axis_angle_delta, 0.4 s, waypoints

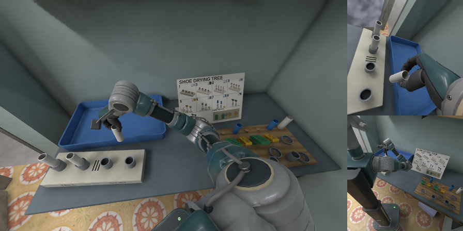R 516 -39 1047, 1 2 -100, 88 47 2, 25, tips 15 25 124, 24 64 125, 7 66 126, -10 43 56, -22 42 51. Base. Head -37 48. Camera 117 -50 1475, 53 -40 -75, -60 -80 0

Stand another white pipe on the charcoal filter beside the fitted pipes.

position: -3.1 9.9 -0.5; rotation: -0.29 0.23 0.93 0.9; gripper: 1.0; thumb: 0.0 0.8 -0.2; index: -0.1 -0.3 -0.1; middle: -0.1 -0.5 -0.2; ring: 0.0 0.0 0.0; little: 0.0 0.0 0.0
base: 0.0 0.0 0.0
